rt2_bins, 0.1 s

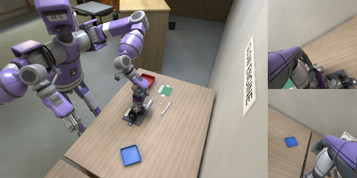R 428 -273 262, 0 0 -100, 100 -1 0, 69, tips 15 5 125, 21 89 125, 4 89 126, -12 89 122. L 513 97 156, 0 0 -100, -94 -35 0, 0, tips 18 -35 106, 19 -56 108, 6 -43 69, -10 -40 61. Base. Camera 876 -425 796, -46 58 -68, 79 61 -1

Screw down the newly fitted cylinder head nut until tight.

0 128 128 128 128 128 128 71 128 128 128 128 128 128 128 128 128 128 128 128 129 128 128 129 128 87 255 128 128 128 128 128 128 128 128 128 128 128 127 128 128 128
